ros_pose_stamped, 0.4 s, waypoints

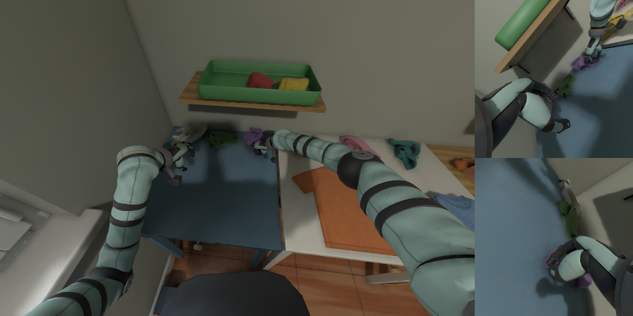R 676 -146 751, 18 -11 -98, 58 81 2, 0, tips 12 39 100, 17 46 103, 4 48 103. L 510 148 913, 24 -9 -97, -90 34 -26, 43, tips 13 -12 104, 18 -67 105, 4 -67 105. Base. Head -3 41. Camera 153 -4 1345, 65 -4 -76, -5 -100 1
right_pose: {position: {x: 0.6764, y: -0.1456, z: 0.7508}, orientation: {x: 0.304, y: 0.947, z: -0.023, w: 0.102}}
right_gripper: {position: 0.0000}
right_thumb: {thumb_x: 0.0124, thumb_y: 0.0394, thumb_z: 0.0996}
right_index: {index_x: 0.0172, index_y: 0.0459, index_z: 0.1025}
right_middle: {middle_x: 0.0035, middle_y: 0.0481, middle_z: 0.1025}
left_pose: {position: {x: 0.5105, y: 0.1480, z: 0.9129}, orientation: {x: -0.565, y: 0.815, z: -0.108, w: 0.074}}
left_gripper: {position: 0.0431}
left_thumb: {thumb_x: 0.0129, thumb_y: -0.0116, thumb_z: 0.1044}
left_index: {index_x: 0.0176, index_y: -0.0672, index_z: 0.1054}
left_middle: {middle_x: 0.0035, middle_y: -0.0674, middle_z: 0.1053}
base: {forward: 0.0000, left: 0.0000, turn_left: 0.000}
head: {pan: -0.049, tilt: 0.719}

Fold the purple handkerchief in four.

right_pose: {position: {x: 0.6775, y: -0.1441, z: 0.7498}, orientation: {x: 0.305, y: 0.947, z: -0.023, w: 0.102}}
right_thumb: {thumb_x: 0.0160, thumb_y: 0.0556, thumb_z: 0.0918}
right_index: {index_x: 0.0163, index_y: 0.0308, index_z: 0.0965}
right_middle: {middle_x: 0.0038, middle_y: 0.0406, middle_z: 0.1005}
left_pose: {position: {x: 0.5106, y: 0.1480, z: 0.9129}, orientation: {x: -0.565, y: 0.815, z: -0.107, w: 0.074}}
left_thumb: {thumb_x: 0.0130, thumb_y: -0.0120, thumb_z: 0.1044}
left_index: {index_x: 0.0176, index_y: -0.0679, index_z: 0.1054}
left_middle: {middle_x: 0.0036, middle_y: -0.0668, middle_z: 0.1053}
base: {forward: 0.0001, left: 0.0000, turn_left: 0.001}
